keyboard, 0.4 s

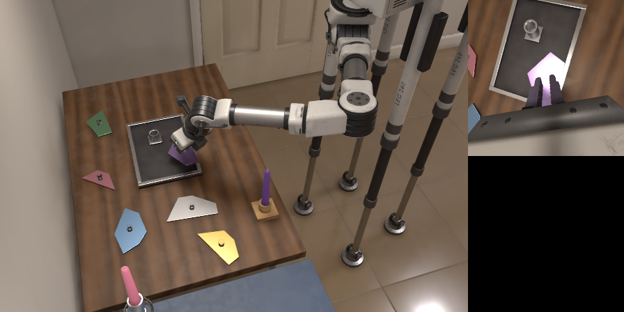R -149 965 948, -33 88 34, 71 0 70, 15. Base. Camera 1030, 0 73 69, 100 0 0

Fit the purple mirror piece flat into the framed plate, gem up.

> a3 f12 e3 x15
